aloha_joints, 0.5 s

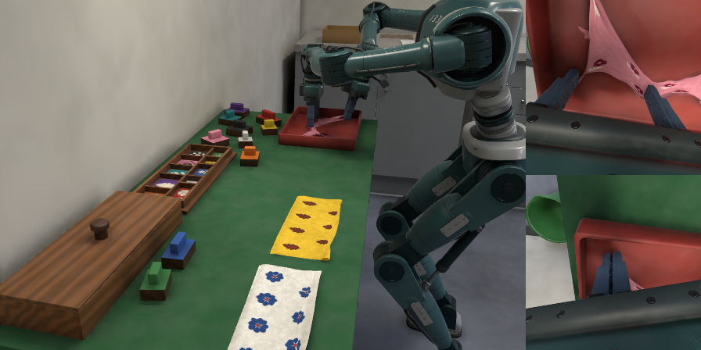R joints 93 42 -111 133 -116 70 -106, 343 -113 25, 22 10 -97, -39 92 1, 2. L joints 78 1 -90 75 80 -88 -106, 448 -68 19, -1 0 -100, 1 100 0, 92. Torso joints 311. Base. Camera 218 1477 490, 23 -89 -40, -97 -25 0
[1.368, 0.019, -1.562, 1.313, 1.390, -1.528, -1.854, 0.84, 1.615, 0.731, -1.943, 2.327, -2.028, 1.218, -1.846, 0.02, 0.311, 0.000, 0.000, 0.000]

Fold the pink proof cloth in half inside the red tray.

[1.352, 0.035, -1.572, 1.319, 1.372, -1.507, -1.860, 0.85, 1.614, 0.739, -1.944, 2.327, -2.023, 1.214, -1.856, 0.15, 0.310, 0.000, 0.000, 0.000]
